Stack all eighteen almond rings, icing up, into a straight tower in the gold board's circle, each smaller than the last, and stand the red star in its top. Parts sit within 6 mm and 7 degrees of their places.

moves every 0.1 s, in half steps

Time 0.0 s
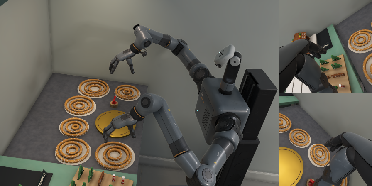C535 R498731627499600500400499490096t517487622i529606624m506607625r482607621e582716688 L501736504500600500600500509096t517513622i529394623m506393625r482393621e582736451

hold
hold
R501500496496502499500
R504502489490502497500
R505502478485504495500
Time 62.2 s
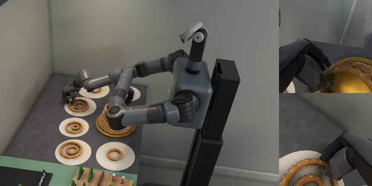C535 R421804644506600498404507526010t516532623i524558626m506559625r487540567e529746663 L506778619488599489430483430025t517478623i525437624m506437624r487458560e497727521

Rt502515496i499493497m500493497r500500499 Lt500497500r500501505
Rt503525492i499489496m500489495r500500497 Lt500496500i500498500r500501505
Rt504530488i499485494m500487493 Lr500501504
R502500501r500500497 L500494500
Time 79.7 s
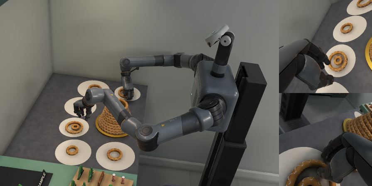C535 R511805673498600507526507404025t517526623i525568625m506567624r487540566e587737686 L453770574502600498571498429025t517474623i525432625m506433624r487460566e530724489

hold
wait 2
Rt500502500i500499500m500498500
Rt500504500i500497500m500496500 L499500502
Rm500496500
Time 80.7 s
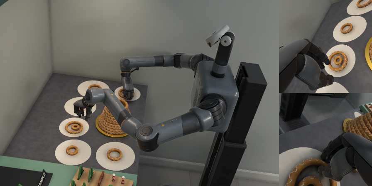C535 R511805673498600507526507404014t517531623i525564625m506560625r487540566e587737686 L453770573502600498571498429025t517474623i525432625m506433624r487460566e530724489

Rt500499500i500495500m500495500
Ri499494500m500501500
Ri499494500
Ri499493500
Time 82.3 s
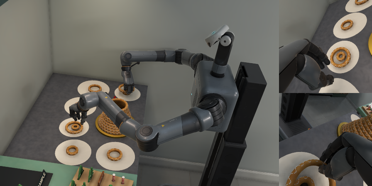C535 R511791673498600509526509404006t516533623i524556625m506556624r487541559e589730689 L448773567501600499565499424025t517474623i525432625m506433624r487460566e530724489

R494410473502506501500 L490506486
R487420448503510499500r500501498 L497502497500502500500
R481434427501512498500 L500500500
R478444416500516500500
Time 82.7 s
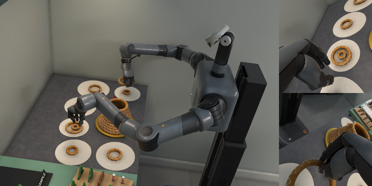C535 R508774663498599511520511403006t516533623i524556625m506556623r487542557e588726691 L446774566500600500563499422025t517474623i525432625m506433624r487460566e530724489

R478452409500518500500
R479454407500518500500
R477454407497520501500e468498490
R477458405497522501500
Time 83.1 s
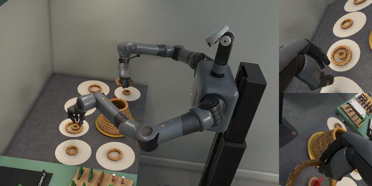C535 R504763643500599511506511401006t516533623i524556625m506556623r487542556e582726689 L446774566500600499563499423025t517474623i525432625m506433624r487460566e530724489

R477466405500520500500
R476472402500520500500
R477480400499520502500
R477486399499520502500
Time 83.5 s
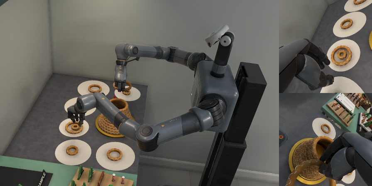C535 R499757622501599511491511401006t516533623i524556625m506556623r487542556e572727684 L446774566500600499563499423025t517474623i525432625m506433624r487460566e530724489

R477494399500520500500t505528489r500501500
R477498400500518500500
R477504407499514502500
R481512421497510501500
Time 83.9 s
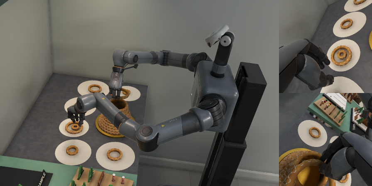C535 R494757601503599511479511403006t517533623i524556625m506556623r486543556e561730675 L446774566500600499563499423025t517474623i525432625m506433624r487460566e530724489

R488520446499508502500
R493524468
R498516487
L500500500
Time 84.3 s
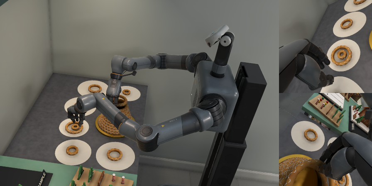C535 R492761592503599511475511404006t517533623i524556625m506556623r486543556e557733670 L446774566500600499563499423025t517474623i525432625m506433624r487460566e530724489

hold
hold
R499508502503500499500
R501516503505500497500
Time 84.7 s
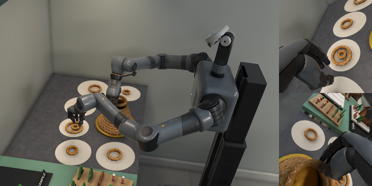C535 R492762593503599512475512404006t517533623i524556625m506556623r486543556e557733670 L446774566500600500563499423025t517474623i525432625m506433624r487460566e530724489

R502522501505500497500
R502524501504500499500
R500522500
R500516500
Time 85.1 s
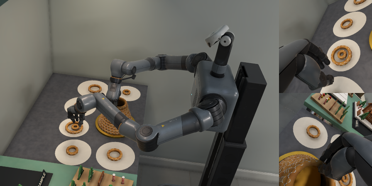C535 R492767593504599514475515404006t517533623i524556625m506556623r486543556e557734669 L446774566501600500563499423025t517474623i525432625m506433624r487460566e530724489

R500508500
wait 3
Rt502515495i499492497m500494497
Rt500499500i500499500m500499500
Ri500501500m500501500
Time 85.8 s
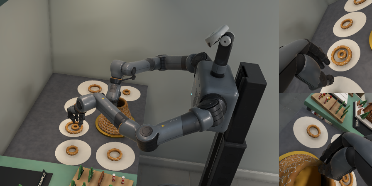C535 R492767593504599514475515404008t517532624i524556625m506557624r486543556e557734669 L446774566500600500563499423025t517474623i525432625m506433624r487460566e530724489

Rt500499500i500502500m500502500
Rt500499500i500502500m500502500
Rt500498500i500503500m500503500
Rt500493499i501510499m500508500r500499504
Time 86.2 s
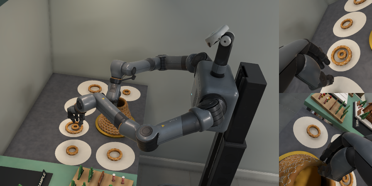C535 R492767593504599514475515404013t517530624i525559625m506559624r486543556e557734669 L446774566500600500563499423025t517474623i525432625m506433624r487460566e530724489

Rt500488499i501513499m500514500r500499505
Rt500485500i501515500m500517501r500499505
Rt500484500i502518500m500518500r500499505
Rt500483500i502519500m500518500r500499505
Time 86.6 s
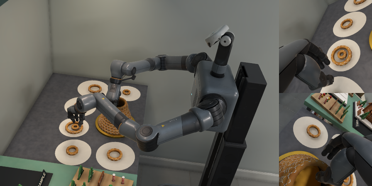C535 R492767593504599514475515404047t517514623i526577625m506578625r487541563e557734669 L446774566500600500563499423025t517474623i525432625m506433624r487460566e530724489

Rt500483500i502519500m500518500r500499504
Rt500485500i502517500m500518500
Rt500490500i501512500
Rt500493500
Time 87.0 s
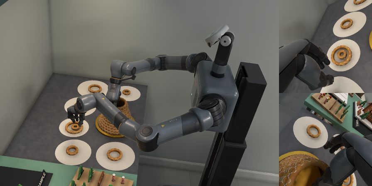C535 R492767593504599514475515404089t517495623i529601625m506600625r487540566e557734669 L446774566500600500563499423025t517474623i525432625m506433624r487460566e530724489

Rm500502500
hold
hold
R502494501 L501502503
R502482501 L500510508
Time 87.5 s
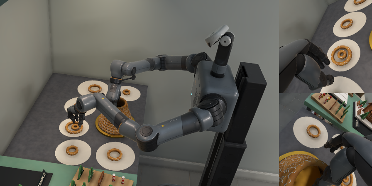C535 R492767593504599514475515404095t516491623i529602625m506602624r487540566e557734669 L446774566500600500563499423025t517474623i525432625m506433624r487460566e530724489

R497468510500504500500 L501522517500502500500
R490458524500506500500 L500532527500504500500
R480462550498512499500 L499544537500504500500
R470478576497518501500 L498556547499506502500
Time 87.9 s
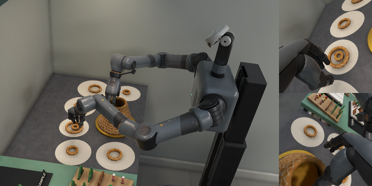C535 R490759598504599513471514405095t517491623i529602625m506602624r487540566e558731672 L446781571501600500562499421025t517474623i525432625m506433624r487460566e529727495

R464492596497524501500 L498562547499506502500e495516551
R462500601497526501500 L498560539500506500500
R462504601497530501500 L500550527500504500500
R463508599497532501500 L502544513
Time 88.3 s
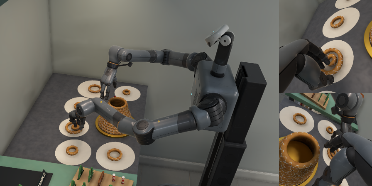C535 R482759619506599510452512413095t517491623i529602625m506602624r487540566e564729678 L446793580501600499558499419025t517474623i525432625m506433624r487460566e528731505

R463512599497534501500 L501528504
R463518597497536503500 L500512500
R464522596499536504500e522496515
R466528594499536504500e519494514 L500500500500502500500
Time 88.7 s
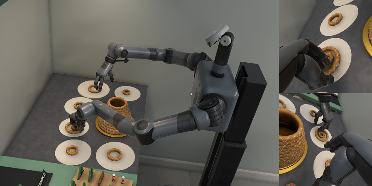C535 R474762641507600506431509428095t517491623i529602625m506602624r487540566e570728682 L446797580500600499558499419025t517474623i525432625m506433624r487460566e529732507

R466532590499536504500e515504507
R465534592499536504500e510506503
R466534590498536506500
R466534594498536506500
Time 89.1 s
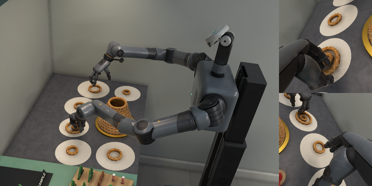C535 R466770660505600502414506449095t517491623i529602625m506602624r487540566e572729683 L446797580501600499557499418025t517474623i525432625m506433624r487460566e528732507

R467536592499536504500
R464536594501534504500
R466542588501532504500
R469554580501530504500
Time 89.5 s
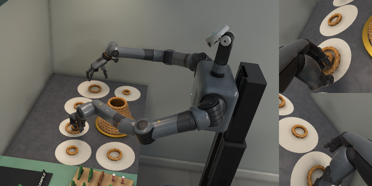C535 R459778680503600500404503472095t517491623i529602625m506602624r487540566e569731680 L446797580500600499557499418025t517474623i525432625m506433624r487460566e528732507

R476568562501526504500
R485576535501520504500
R494572513501514503500
R500556500501510503500
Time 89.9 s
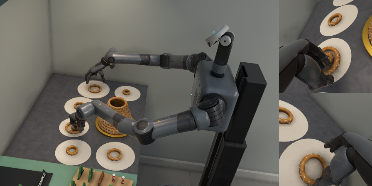C535 R455793690501600499401501488095t517491623i529602625m506602624r487540566e565735675 L446797580501600499558499418025t517474623i525432625m506433624r487460566e528732507

R501536498501506503500
R501516498
hold
hold
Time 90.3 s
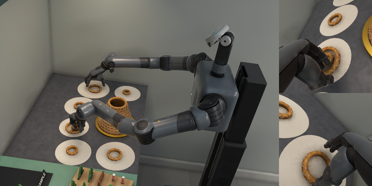C535 R455798690500600500400500491095t517491623i529602625m506602624r487540566e565737674 L446797580501600499558499418025t517474623i525432625m506433624r487460566e528732507

hold
L498508499
L496516501
L496520501
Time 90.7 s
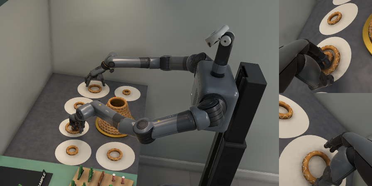C535 R455798690500600500400500491095t517491623i529602625m506602624r487540566e565737674 L445800580501600499557499418025t517474623i525432625m506433624r487460566e529733509

L500520500
L506514494
L511508487
L512504483
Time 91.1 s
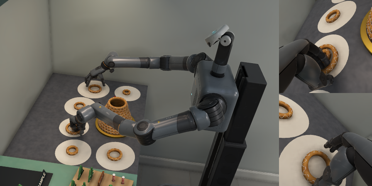C535 R455798690500600500400500491095t517491623i529602625m506602624r487540566e565737674 L446802579500600499557499418026t517474623i525432625m506433624r487460566e529734508

L511506485i500501499
L504508493
L499510502
L496512505
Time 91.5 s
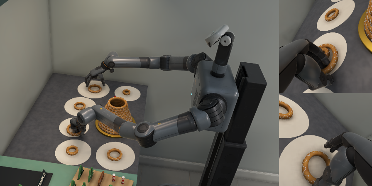C535 R455798690500600500400500491095t517491623i529602625m506602624r487540566e565737674 L447803578500600499557499418025t517474623i525433624m506433624r487460566e530735506

L499512504
hold
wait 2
Lt500498500m500502500
Lt500495500i500503500m500504500
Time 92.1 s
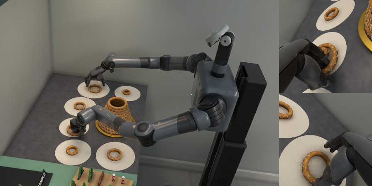C535 R455798690500600500400500491095t517491623i529602625m506602624r487540566e565737674 L447804578501600499558499418024t517474624i525433624m506434624r487460566e530735507

hold
Lt500495500m500504500
Lt500495500i500503501m500504501
Lt500494500i500503501m500504501
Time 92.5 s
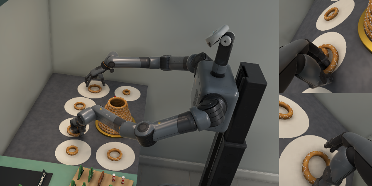C535 R455798690500600500400500491095t517491623i529602625m506602624r487540566e565737674 L447804578501600499558499418016t517470624i525437625m506439625r487460566e530735507

Lt500493500i500504500m500505500
Lt500499500i499506500
Li499506499m500501499
Lt501487496i500505498m500506497r500500499
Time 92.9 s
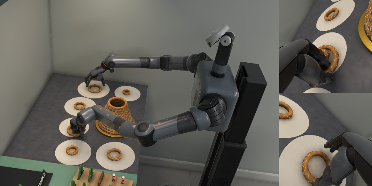C535 R455798690500600500400500491095t517491623i529602625m506602624r487540566e565737674 L447804578500600499557499418012t516470624i525441625m506441625r487460566e530735508

Lt503475491i499509496m500510495r500500497
Lt504467487i499512495m500513494
L498502499t504470488i499513495m500513494r500500497
L498490499r500500497
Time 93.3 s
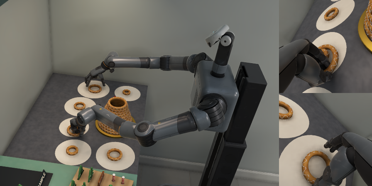C535 R455798690500600500400500491095t517491623i529602625m506602624r487540566e565737674 L447804578501600499557499418009t516466624i525440625m506441624r487460563e530735508

L498474499i499514495r500500497
L500450500r500500497
L502430501501498503500
L513412504m500514493r500499497e494468458
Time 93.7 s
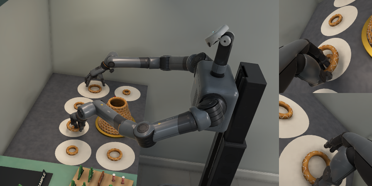C535 R455798690500600500400500491095t517491623i529602625m506602624r487540566e565737674 L447793578500600500558500419009t516466624i525440625m506441625r487460559e529732503

L529402509502496501500e494464452
L543404516
L551406518500494500500r500499499
L557408520500492500500
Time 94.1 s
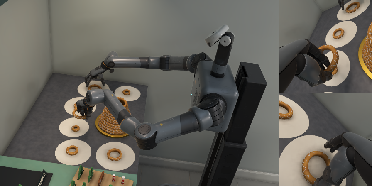C535 R455798690500600500400500491095t517491623i529602625m506602624r487540566e565737674 L457772581499600500561501421009t516466624i525440625m506441625r487459557e529726493

L562410524501492498500
L567420525501492498500
L575430528500492500500
L585444531500494500500e500482487
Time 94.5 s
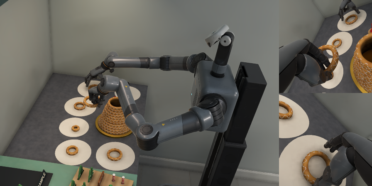C535 R455798690500600500400500491095t517491623i529602625m506602624r487540566e565737674 L474755588499600500566501425009t516466624i525440625m506441625r487458557e529720487

L594460534501494498500
L601478534499492497500
L600492536499492497500
L594502534500496500500
